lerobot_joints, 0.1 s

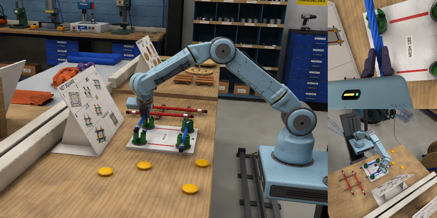R joints -3 47 8 76 162 -82 141, 672 -28 102, 0 -55 -84, -100 0 0, 15. Torso joints 522. Camera 388 1426 616, 14 -94 -31, -99 -16 4
{"j1.pos": -2.7, "j2.pos": 46.9, "j3.pos": 8.1, "j4.pos": 75.6, "j5.pos": 162.0, "j6.pos": -82.4, "j7.pos": 141.2, "grip.pos": 21, "t1.pos": 522.0}

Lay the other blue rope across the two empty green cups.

{"j1.pos": -3.3, "j2.pos": 47.5, "j3.pos": 8.0, "j4.pos": 74.7, "j5.pos": 162.6, "j6.pos": -83.2, "j7.pos": 141.7, "grip.pos": 12, "t1.pos": 522.1}
